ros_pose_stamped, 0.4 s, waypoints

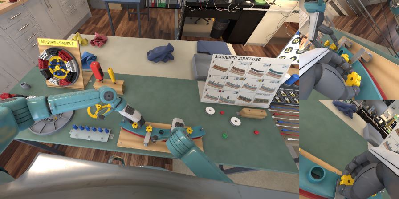R 332 -77 90, 3 0 -100, 98 -21 3, 19, tips 16 31 124, 24 62 125, 6 66 125. L 345 119 89, 0 -3 -100, 16 99 -3, 18, tips 15 -31 124, 24 -67 125, 5 -61 124. Base. Camera 96 10 682, 57 8 -82, 14 -99 0
right_pose: {position: {x: 0.3316, y: -0.0774, z: 0.0903}, orientation: {x: 0.777, y: 0.630, z: 0.012, w: 0.010}}
right_gripper: {position: 0.0186}
right_thumb: {thumb_x: 0.0164, thumb_y: 0.0307, thumb_z: 0.1235}
right_index: {index_x: 0.0239, index_y: 0.0621, index_z: 0.1245}
right_middle: {middle_x: 0.0059, middle_y: 0.0664, middle_z: 0.1251}
left_pose: {position: {x: 0.3455, y: 0.1188, z: 0.0889}, orientation: {x: -0.081, y: -0.997, z: 0.015, w: 0.000}}
left_gripper: {position: 0.0182}
left_thumb: {thumb_x: 0.0150, thumb_y: -0.0307, thumb_z: 0.1235}
left_index: {index_x: 0.0240, index_y: -0.0666, index_z: 0.1255}
left_middle: {middle_x: 0.0055, middle_y: -0.0612, middle_z: 0.1243}
base: {forward: 0.0000, left: 0.0000, turn_left: 0.000}

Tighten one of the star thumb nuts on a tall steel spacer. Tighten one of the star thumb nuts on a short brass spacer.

right_pose: {position: {x: 0.3338, y: -0.0787, z: 0.0903}, orientation: {x: 0.938, y: 0.347, z: 0.006, w: 0.018}}
right_gripper: {position: 0.0041}
right_thumb: {thumb_x: 0.0159, thumb_y: 0.0343, thumb_z: 0.1226}
right_index: {index_x: 0.0240, index_y: 0.0610, index_z: 0.1243}
right_middle: {middle_x: 0.0061, middle_y: 0.0634, middle_z: 0.1241}
left_pose: {position: {x: 0.3430, y: 0.1165, z: 0.0887}, orientation: {x: -0.404, y: -0.915, z: 0.018, w: 0.006}}
left_gripper: {position: 0.0041}
left_thumb: {thumb_x: 0.0156, thumb_y: -0.0346, thumb_z: 0.1225}
left_index: {index_x: 0.0240, index_y: -0.0634, index_z: 0.1244}
left_middle: {middle_x: 0.0055, middle_y: -0.0592, middle_z: 0.1232}
base: {forward: 0.0002, left: 0.0001, turn_left: 0.000}
